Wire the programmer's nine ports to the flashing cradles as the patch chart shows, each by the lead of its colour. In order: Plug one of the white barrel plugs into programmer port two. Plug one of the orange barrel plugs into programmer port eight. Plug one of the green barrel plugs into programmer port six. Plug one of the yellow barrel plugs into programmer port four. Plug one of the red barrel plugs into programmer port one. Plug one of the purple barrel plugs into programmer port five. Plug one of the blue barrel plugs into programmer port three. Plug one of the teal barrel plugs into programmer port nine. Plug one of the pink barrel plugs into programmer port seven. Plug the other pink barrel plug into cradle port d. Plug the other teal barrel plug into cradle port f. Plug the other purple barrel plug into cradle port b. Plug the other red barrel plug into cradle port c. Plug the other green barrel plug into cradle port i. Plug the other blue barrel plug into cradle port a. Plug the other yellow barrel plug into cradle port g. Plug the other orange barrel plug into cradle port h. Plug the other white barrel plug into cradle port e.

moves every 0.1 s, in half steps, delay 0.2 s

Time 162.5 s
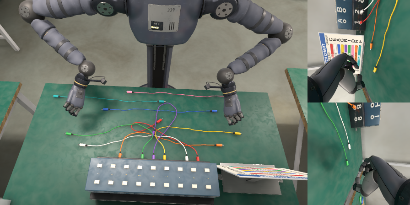C561 R403717364432572485521499402010t518529607i517565608m507544574r490541566l478539560e375640437 L604717351565572476534500594010t518471607i518435608m506457574r490460566l479461560e644656428

L506500503
L500502500500498500500
hold
hold
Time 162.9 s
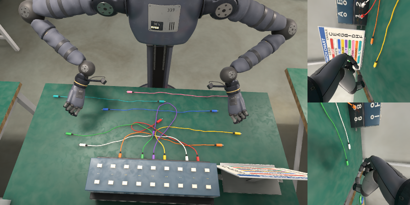C561 R403717364432572485521499402010t518529607i517565608m507544574r490541566l478539560e375640437 L607717353566572479531500595010t518471607i518435608m506457574r490460566l479461560e646651429

R518502499500496500500
R540504499501490499500
R559504500503484497500
R574504500504478496500
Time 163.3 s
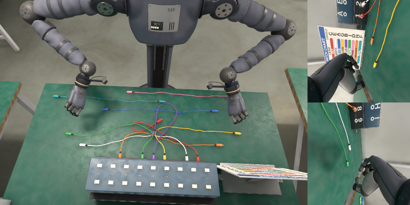C561 R405717363433572484523500403010t518529607i517565608m507544574r490541566l478539560e376641438 L607717353566572479530500595010t518471607i518435608m506457574r490460566l479461560e646652428

R586506499507472496500
R593508498507468493500
R595508500507468493500
R592506500507466493500
